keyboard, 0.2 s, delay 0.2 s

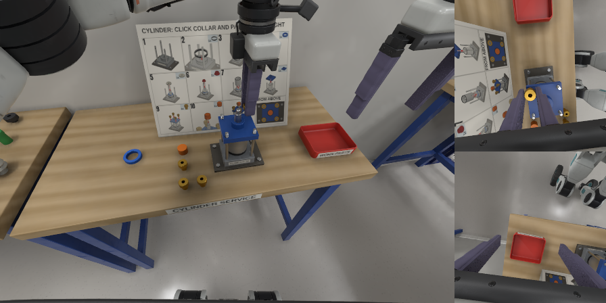R 316 227 306, 0 100 0, -98 0 -20, 128. L 51 280 377, 0 100 0, 20 0 -98, 24. Base. Head 0 50. Camera 424, 0 77 64, 100 0 0

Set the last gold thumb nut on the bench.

L> a1 q25 x24
